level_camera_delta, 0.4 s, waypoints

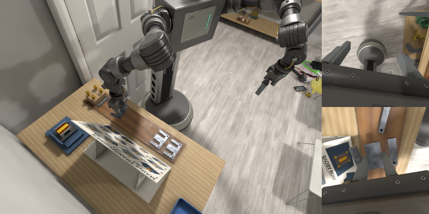R -166 803 532, -1 100 0, 37 0 93, 32. L 560 622 572, 0 100 0, -84 0 -55, 110. Base. Camera 901, 5 82 57, 100 -7 0

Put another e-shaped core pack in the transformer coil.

R413488497500415500469 L499500499500500500500 B500500500
